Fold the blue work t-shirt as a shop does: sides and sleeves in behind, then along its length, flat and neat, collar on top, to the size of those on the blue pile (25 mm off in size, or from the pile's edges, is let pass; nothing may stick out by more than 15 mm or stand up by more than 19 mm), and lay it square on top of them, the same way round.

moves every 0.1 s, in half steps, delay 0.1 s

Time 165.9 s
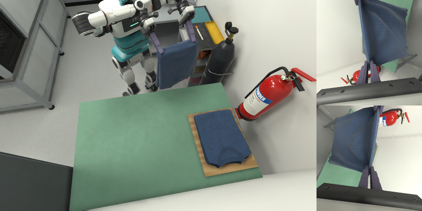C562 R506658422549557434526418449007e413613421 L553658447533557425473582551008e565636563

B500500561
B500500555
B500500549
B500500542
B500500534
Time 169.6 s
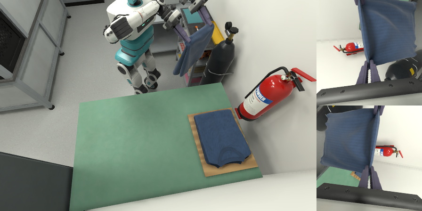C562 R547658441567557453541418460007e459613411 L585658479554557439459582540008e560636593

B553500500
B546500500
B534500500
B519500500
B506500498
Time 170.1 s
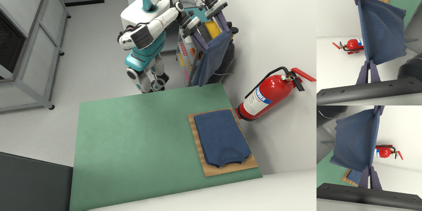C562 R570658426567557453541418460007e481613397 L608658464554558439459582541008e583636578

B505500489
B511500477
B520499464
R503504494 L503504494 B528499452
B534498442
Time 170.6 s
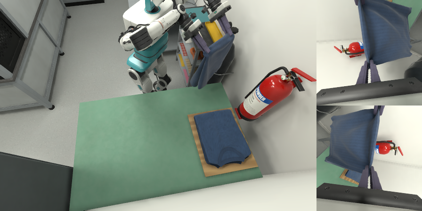C562 R569658417564557448538418458007e479613393 L609658453550557435462582543008e592636568

L500500496500500500500 B538498434
R499500498 B541498429
B543497426
R499500498 B544497425
B542497426
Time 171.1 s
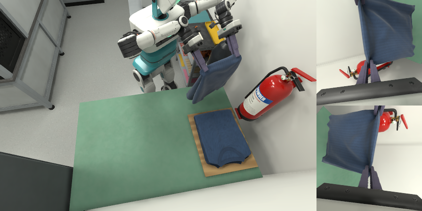C562 R560658382549557434527418449007e467613381 L607658406532558425474582551008e620635522

B540497429
B536497436
B532498444
B526499454
R501498503 B520500465
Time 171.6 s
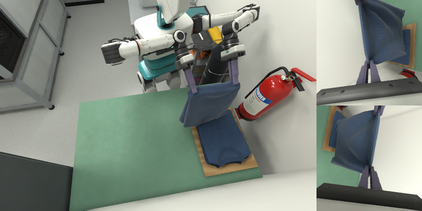C562 R541658350531557424513418444007e451613373 L593658361512558419487582556008e634635470

L502498505 B513500477
R503498504
L503498504
hold
hold
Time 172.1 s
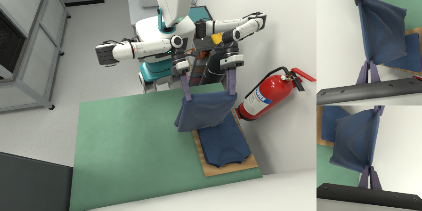C562 R535658342525557422509418443007e446613372 L587658350506557418492582557008e637636455

hold
hold
hold
hold
hold
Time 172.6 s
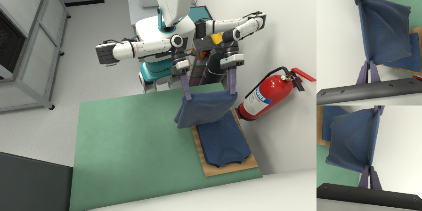C562 R535658342525557422509418443007e447613372 L588658350506557418492582557008e637636455

hold
hold
hold
hold
hold
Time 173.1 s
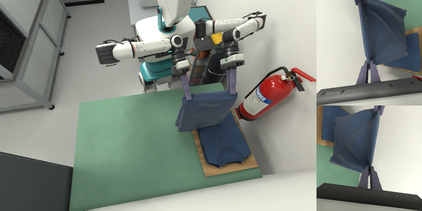C562 R535658342525557422509418443007e447613372 L588658350506557418492582557008e637636455

hold
hold
hold
hold
hold
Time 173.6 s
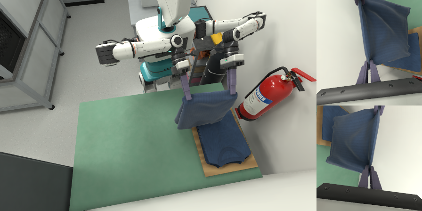C562 R535658342525557422509418443007e447613372 L588658350506557418492582557008e637636455

hold
hold
hold
hold
hold
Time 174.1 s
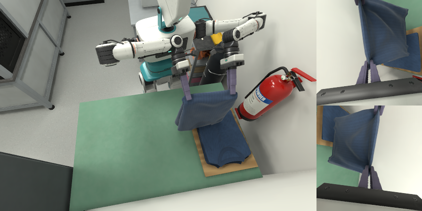C562 R535658342525557422509418443007e447613372 L588658350506557418492582557008e637636455

hold
hold
hold
hold
hold
R520496479496498498500 L520496479496498500500
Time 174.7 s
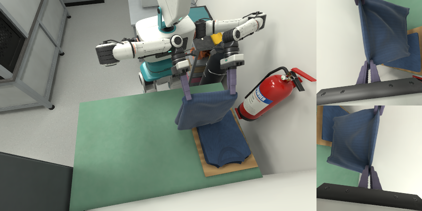C562 R535658342525557422509418443007e447613372 L588658350506557418492582557008e637636455

R540492457492496498500 L539492459492496498500
R547494448492496498500 L548492450490496497500
R546492449490494497500 L547492452490496497500
R543492450490494497500 L544492453490496497500
R542492452490494497500 L541492454490496497500
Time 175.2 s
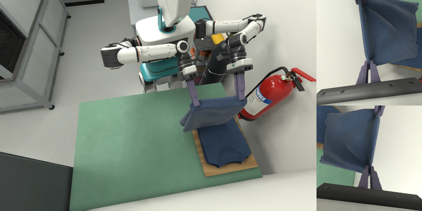C562 R544657332528552419509415448007e452616370 L597656340509552415491585551008e637638454

R543492450490494497500 L541492454489496499500
R541492451490494497500 L540494453490496497500e496502487
R538492452490494497500 L540494453490494497500
R537494454490494497500e520508497 L537492454492496498500
R537496454490494497500 L536496456492496498500
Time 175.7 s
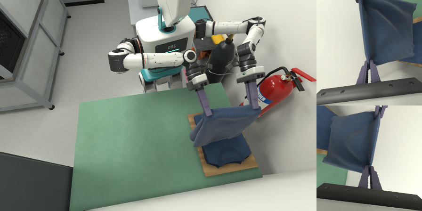C562 R555655319533545417510411456007e458620367 L608655327514545412491589544008e636640450

R536496456492494498500 L533498456490496497500
R533498454492494498500 L532496456490496497500
R530496455490494497500 L532496456492496498500
R530500455490494497500 L530498455492498498500
R530498455491496495500 L530500455490498497500
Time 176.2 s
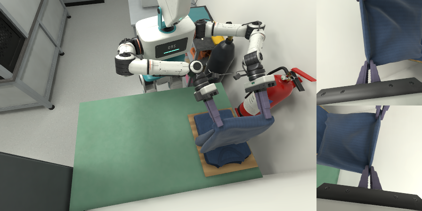C562 R564654306538538416511408463007e464623366 L617654315518539409491592537008e634642444

R530500455493496496500 L530500455490496497500
R528500454492494498500 L530498455490496497500
R529500452490494497500 L528498454490498497500
R528500454491496495500 L528500454490498497500e484508469
R525500455491496495500 L528502454492496498500e481506470
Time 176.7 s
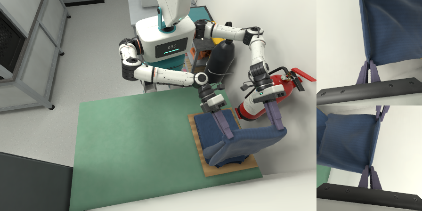C562 R573654293543531415510405471007e470629364 L625654302520531407492595530008e631645436

R524502456492496498500 L524502456492496498500e480506469
R521502459492496498500 L521502459492498498500
R519502463493496496500 L519502463492498498500
R515500465495496497500 L517500466
R512502468496496498500 L514502469496498498500
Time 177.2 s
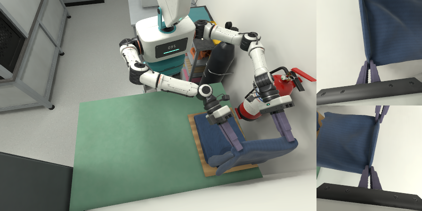C562 R579655282546524415509403477007e477636364 L632655290523524406493597523008e626647428

R509504473 L512504472496498498500
R508510475498498499500 L508510475496498498500
R507514477496498498500 L507514477
R506520479 L506518479498498499500
R506524480 L506522480
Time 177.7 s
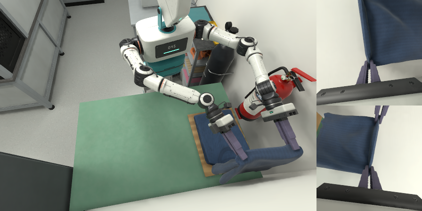C562 R582657274549522415508402480007e481641364 L635657282524522405494598521008e620649421

R505526482 L505526482497498501500
R503528486498498499500 L505528485
R502528487 L505528487498498499500
R500516491 L502516492
hold
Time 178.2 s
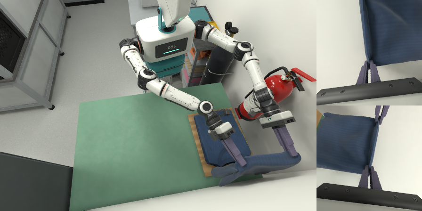C562 R583665269549521416508402481007e485647364 L636665278525521405493598520008e616654417

R499498502
hold
hold
hold
hold
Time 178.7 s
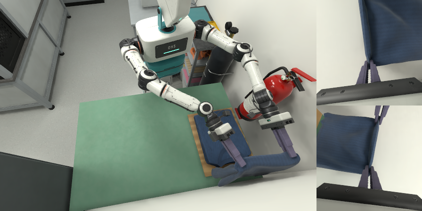C562 R583665269550521416508402481007e485647364 L636665277525521406494598520008e616654416

L502498501
hold
hold
hold
hold
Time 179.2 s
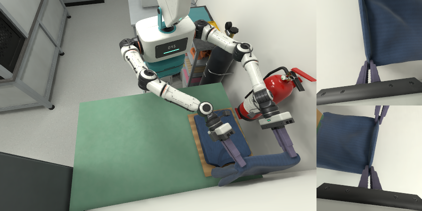C562 R583665269550521416508402481007e485647364 L636665278525521406494598520008e616654417

hold
hold
hold
hold
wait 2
R501514498 L501514498
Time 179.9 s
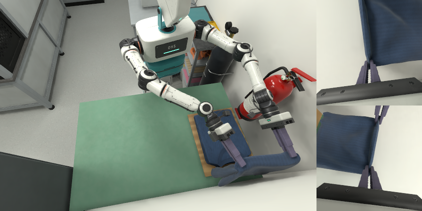C562 R583665269550521416508402481007e485647364 L636665278525521406494598520008e616654417

R501530498 L504528497
R504534497 L504534497
R503530499 L503530499
R502526501 L503524499
R499522502 L502522501
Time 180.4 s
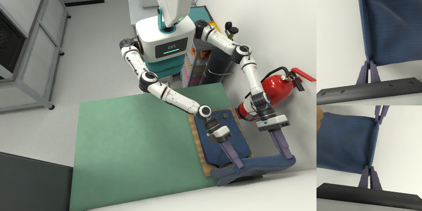C562 R584673269550521416508402481007e486651364 L636672277525521406494598520008e616658416

R499518506 L499518506500500500500
R497512514502502501500e495494497 L500514513502500501500
R495508522504502502500e488484496 L497510523504502502500
R494508530504502502500 L495508531504502502500
R493512535505502503500 L496510534506502501500
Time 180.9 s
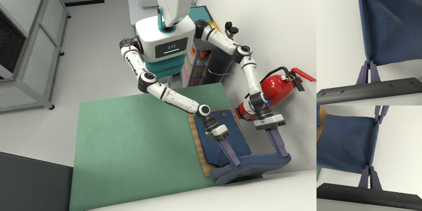C562 R583676271549522415508403479007e485651363 L636677280525522406493597521008e619660419

R495510536505502503500 L496510534506502501500
R494508533505502503500 L493510535505502503500
R494512533506502501500 L493512535505500503500
R493514535506502501500 L493512535506500501500
R493512537505502503500 L493512535506502501500
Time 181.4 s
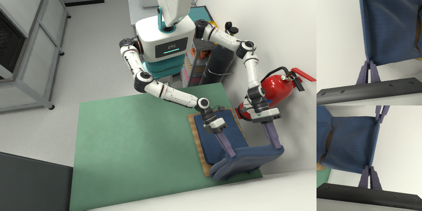C562 R581680282547528416510404474007e480648362 L634680290523528407492596527008e626660427

R494510538505502503500 L494512538505502503500
R494512538507502504500e496496498 L494514538505502503500e520490531
R494516538508502502500e496488500 L494516538508500502500e515488528
R493516537508502502500 L493514537508500502500
R493516537507504504500 L493514535508502502500
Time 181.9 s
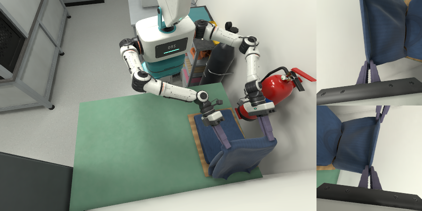C562 R580684292544534417511406467007e478646361 L632684301521535409490594533008e632659435

R493516537507504504500 L495518536508502502500
R495518536508502502500 L495518536508502502500
R494518533508502502500 L493518535508502502500
R493520535507502504500 L494520533508502502500
R493522535507504504500 L496522534508502502500
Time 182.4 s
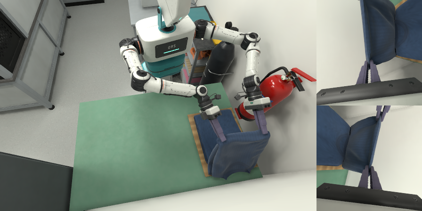C562 R578689302541541419513409461007e477644361 L631688310519541411489591540008e636658443

R493522535508504502500 L493522535507502504500
R495522536510502503500 L493522535510502503500
R494522533510502503500 L494524533510502503500
R494522533508504502500 L494522533508502502500
R495524536508504502500 L495524536508502502500
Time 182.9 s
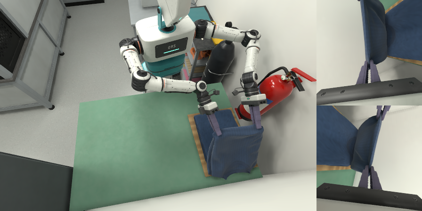C562 R576695311538548421514413453007e477645361 L629695320516548414488587547008e639658449

R493524535510504503500 L493524535510502503500
R492524534510504503500 L493526535510502503500
R492526534510504503500 L492526534510502503500
R493528535510504503500e504504502 L493528535510502503500e506494519
R493528535510504503500e512504504 L494528533511502501500
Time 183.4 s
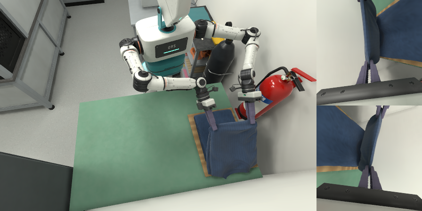C562 R574702320534556424514417445007e479646362 L627702329514556418487583554008e641659455

R494526533508504502500e510506503 L494526533510502503500
R494526533508502502500e506506501 L494526530510502503500
R494528530510502503500 L494528530510502503500
R494528529510502503500 L494528529511504501500
R495526527510502503500 L495528527511504501500
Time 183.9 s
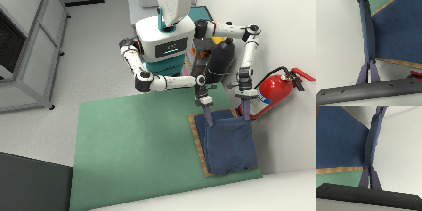C562 R573709329531562428514422438007e481647362 L626709338511563423487578562008e642658460

R495526527510502503500 L495526527508502502500
R495528527510502503500 L495528527508502502500
R495528527510502503500 L496528525510502503500
R496526525508504502500 L496526525510502503500
R495526522509504500500 L494526524511502501500
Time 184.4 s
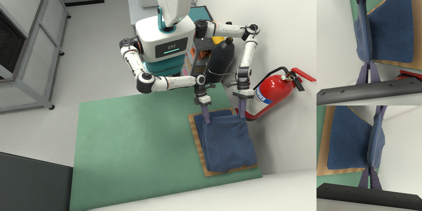C562 R572717336528569433514428432007e482650362 L625716345508569428487572568008e642659464

R495526522509502500500 L495526522509502500500
R494526521508502502500 L496526521508502502500
R495524522510502503500 L496526521508502502500
R496524521510502503500 L496524521508502502500
R497524519508502502500 L496524521508502502500
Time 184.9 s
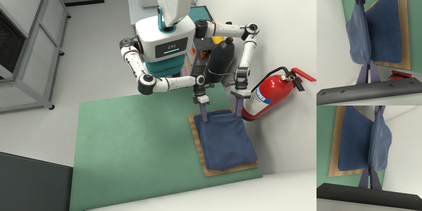C562 R570724342525575439513434426007e484654363 L623724351506575434488566574008e643660465

R497524519508504502500 L496524521509500500500
R496522521508502502500 L497522519509500500500
R496522521508502502500 L495522518508500502500
R495522518509500500500 L496522521508500502500
R495520518509500500500 L496522521508500502500
